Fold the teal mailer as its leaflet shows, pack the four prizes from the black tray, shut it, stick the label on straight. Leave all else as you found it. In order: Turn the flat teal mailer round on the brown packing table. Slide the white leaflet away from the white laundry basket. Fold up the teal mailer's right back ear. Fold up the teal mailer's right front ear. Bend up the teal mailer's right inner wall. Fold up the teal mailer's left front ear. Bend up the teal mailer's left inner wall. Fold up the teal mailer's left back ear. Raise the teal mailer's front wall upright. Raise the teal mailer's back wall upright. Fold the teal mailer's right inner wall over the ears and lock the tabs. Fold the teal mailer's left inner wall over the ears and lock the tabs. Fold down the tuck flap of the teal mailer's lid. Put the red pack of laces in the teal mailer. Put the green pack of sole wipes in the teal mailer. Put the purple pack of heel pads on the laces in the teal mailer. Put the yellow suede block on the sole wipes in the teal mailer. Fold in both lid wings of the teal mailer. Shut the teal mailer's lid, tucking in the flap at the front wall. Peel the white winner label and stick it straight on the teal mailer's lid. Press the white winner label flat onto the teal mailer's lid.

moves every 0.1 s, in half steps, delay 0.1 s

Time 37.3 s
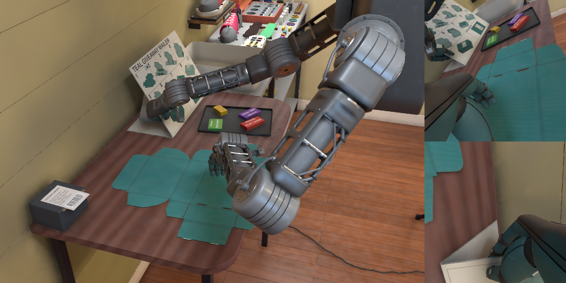C532 R450706617516571568401516507000t514537624i521552624m504554625r488556622e552638590 L505711528500600500529500404078t515500624i521407625m504407625r488406622e522639417

R497498482
hold
R500500500
hold
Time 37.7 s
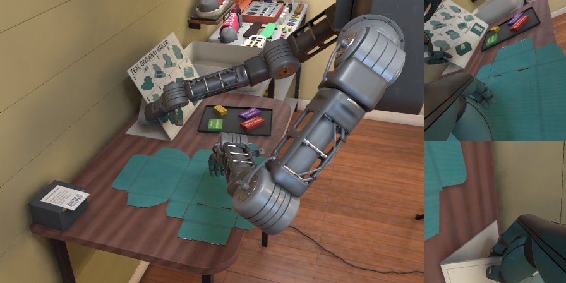C532 R450706612516571568401516507000t515537624i521552624m504554625r488556622e551638588 L505711527500600500529500404078t515500624i521407625m504407625r488406622e522639417

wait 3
R499498502
hold
hold
Rt501505498i500498499m500498499r500498499
Rt499500500i499500500m500499500r500499500
Rt500498500i500502500m500502500r500502500
Rt500496500i500504500m500505500r500505500
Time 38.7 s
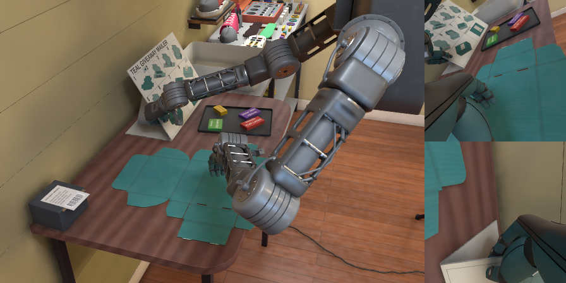C532 R449706613516571568401516507002t514536624i521552624m503554625r488557622e551638588 L505711527500600500529500404078t515500624i521407625m504407625r488406622e522639417

Rt500490500i501512500m500513500r500512500
Rt500490500i500512501r500510500
Rt500494500i500510501
Rr500501499
